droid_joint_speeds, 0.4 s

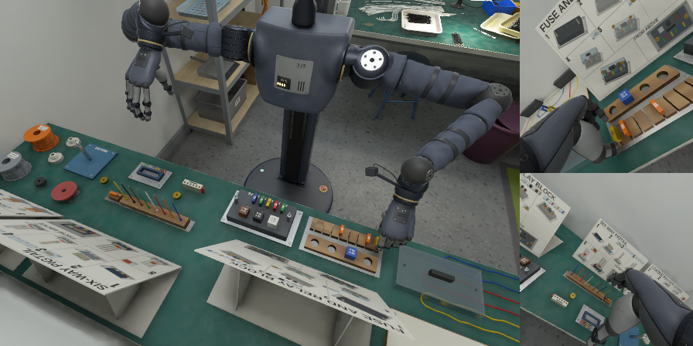R joints 112 72 -74 124 -93 94 -129, 439 -289 326, 0 0 -100, 100 0 0, 96, tips 15 -12 123, 21 106 124, 4 106 125, -13 107 122, -28 104 102. L joints 53 87 -66 120 56 -50 44, 473 389 61, 0 0 -100, -100 1 0, 25, tips 15 -19 124, 15 -74 125, 6 -43 74, -10 -40 66, -21 -39 59. Torso joints 631. Base. Camera 905 204 796, -57 -24 -79, -37 93 -2

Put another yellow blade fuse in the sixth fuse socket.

[0.00, 0.00, 0.00, 0.00, 0.00, 0.00, 0.00, 0.00, 0.000, 0.000, 0.000, 0.000, 0.000, 0.000, 0.000, 0.000, 0.000, 0.000, 0.000, 0.000, 0.000, 0.000, 0.000, -0.09, -0.02, -0.06, -0.03, -0.14, 0.10, 0.08, 0.81, 0.000, -0.012, 0.000, 0.000, 0.009, 0.000, 0.000, 0.000, 0.000, 0.000, 0.000, 0.000, 0.000, 0.000, 0.000, 0.000, 0.000, 0.000, 0.000]
